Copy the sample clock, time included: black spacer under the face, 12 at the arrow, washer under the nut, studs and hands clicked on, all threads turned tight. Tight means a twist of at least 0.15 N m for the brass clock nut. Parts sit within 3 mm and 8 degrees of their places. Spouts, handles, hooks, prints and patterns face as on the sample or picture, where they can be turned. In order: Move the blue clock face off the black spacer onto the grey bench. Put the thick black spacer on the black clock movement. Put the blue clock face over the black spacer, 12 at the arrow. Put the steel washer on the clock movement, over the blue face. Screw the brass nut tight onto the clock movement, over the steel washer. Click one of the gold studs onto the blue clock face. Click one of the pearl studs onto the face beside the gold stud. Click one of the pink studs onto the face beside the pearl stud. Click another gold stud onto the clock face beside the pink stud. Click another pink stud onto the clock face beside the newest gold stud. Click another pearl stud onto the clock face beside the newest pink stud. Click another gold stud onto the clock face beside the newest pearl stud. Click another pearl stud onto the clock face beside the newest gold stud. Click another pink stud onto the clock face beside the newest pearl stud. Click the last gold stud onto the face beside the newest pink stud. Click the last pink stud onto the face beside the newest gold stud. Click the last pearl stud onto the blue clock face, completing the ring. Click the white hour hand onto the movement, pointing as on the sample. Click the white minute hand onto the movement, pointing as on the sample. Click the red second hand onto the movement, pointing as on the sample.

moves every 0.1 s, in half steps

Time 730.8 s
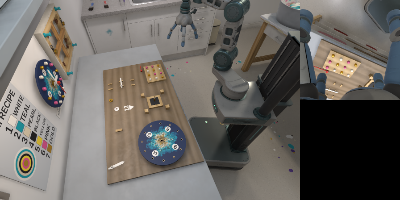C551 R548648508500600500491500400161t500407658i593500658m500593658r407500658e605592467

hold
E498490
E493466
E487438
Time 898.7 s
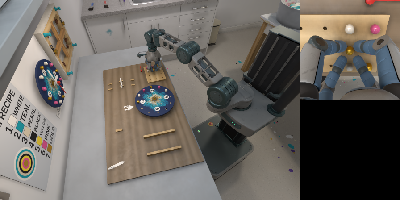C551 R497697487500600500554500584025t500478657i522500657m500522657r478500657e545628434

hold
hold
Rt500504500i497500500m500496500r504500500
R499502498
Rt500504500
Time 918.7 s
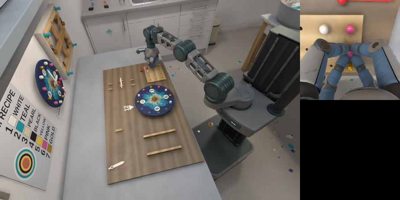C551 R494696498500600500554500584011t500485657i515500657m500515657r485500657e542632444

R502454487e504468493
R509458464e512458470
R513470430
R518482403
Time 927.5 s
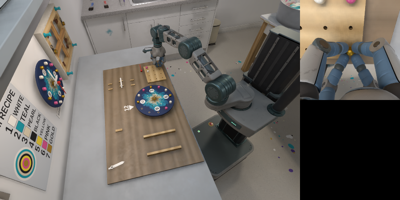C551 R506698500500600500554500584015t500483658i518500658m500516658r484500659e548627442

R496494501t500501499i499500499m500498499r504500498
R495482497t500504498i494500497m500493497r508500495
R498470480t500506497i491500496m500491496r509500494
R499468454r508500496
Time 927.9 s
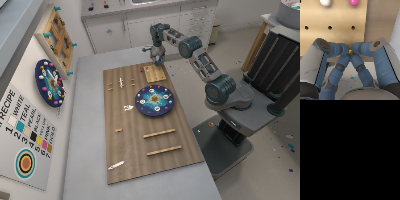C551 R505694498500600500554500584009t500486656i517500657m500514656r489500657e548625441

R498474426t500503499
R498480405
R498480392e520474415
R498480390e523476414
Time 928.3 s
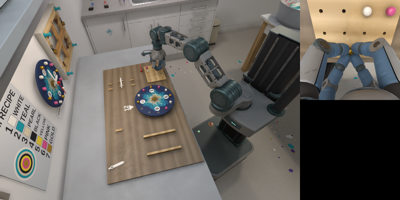C551 R505689478500600500554500584009t500486656i517500657m500514656r489500657e552619426

R496482391e525472418
R497482393
R498482392
R498482392
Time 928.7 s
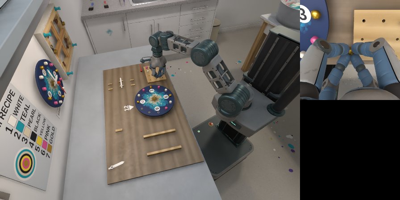C551 R504686455500600500554500584008t500486656i515500656m500513656r489500657e557613409

R496484391
R496484391t500502499m500495498
R498486390
R498486392t500502502i500500503m500499502r503500501
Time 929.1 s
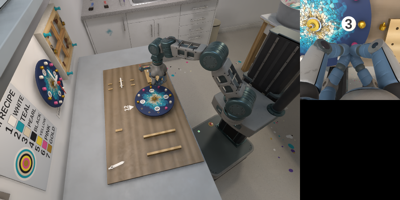C551 R504683432500600500554500584006t500487656i512500655m500512656r490500656e563607395

R496488393
R496492391t500503501i499500502m500497501
R496496391t500506499i495500500m500494499r505500499
R498500397t500507499i494500500m500493499
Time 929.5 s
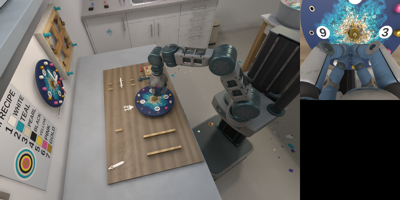C551 R503681412500600500554500584005t500488659i512500658m500512659r490500659e568604383

R498500436i494500500e511502472
Rt500506497i494500497m500493497r508500496e506506490
Rt500508496i492500495m500490495r510500495
Ri492500495
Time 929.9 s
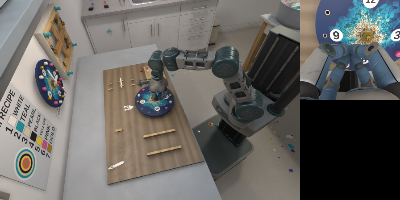C551 R503681404500600500554500584003t500489659i511500659m500511659r490500659e570604380

Ri492500496
R498500507t500507497r509500496
R493502527m500491496
R490506551
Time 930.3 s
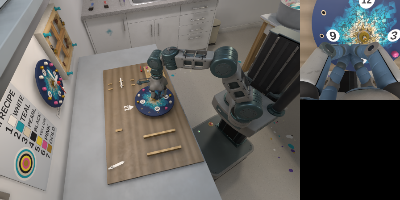C551 R502681407500600500554500584003t500489659i511500659m500511659r490500660e569605381

R485508577t500506496r508500495
R481510593m500492495
R477512602
R477514602t500506497i493500496r508500496
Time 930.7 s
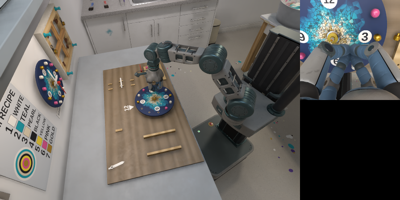C551 R498684427500600500554500584003t500489659i511500659m500511659r490500659e561608391

R477514602m500492496
R479514600r507500496e461532561
R480514597t500505497
R483512586m500493496
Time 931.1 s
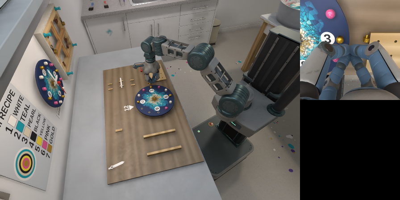C551 R494686447501600500554500584003t500489658i511500658m500511659r490500659e553614404

R486510566
R491506542
R497502518
Ri494500497
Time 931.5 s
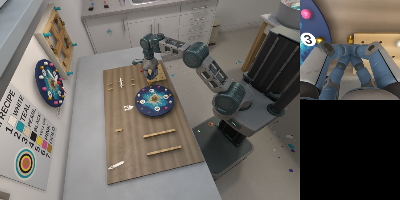C551 R492688455500600500554500584004t500489658i511500658m500511658r490500658e549617411

R500500500
Rt500504498r506500497
R500502500
R498516499500504500500
R498534499500510500500m500494497
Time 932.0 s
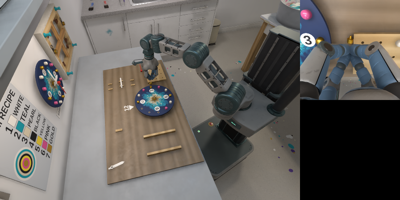C551 R492689455500600500555500583004t500489658i511500658m500511658r490500658e549617411

R498542499500512500500
R498536501500508500500
R500526500500504500500
R500522500
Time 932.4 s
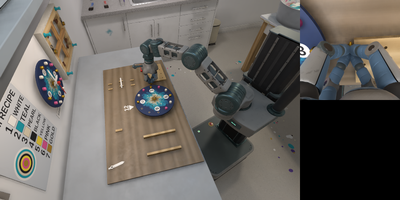C551 R491696455500600500560500580004t500489658i511500658m500512658r490500658e548619412

R500512500
R500504500
Rr505500497
Rt500503498
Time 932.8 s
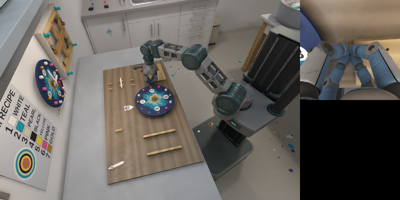C551 R491698455500600500560500580004t500489658i511500658m500511658r490500658e547620412

hold
R496500499m500495497
R487502498i495500497r505500497
R478502496
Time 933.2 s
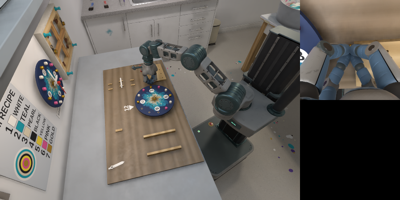C551 R490698455500600500560500580005t500488658i511500658m500512658r490500658e547620412

R473502493r506500497
R471504494t500503498r505500497
R471504494
R471504494m500495497
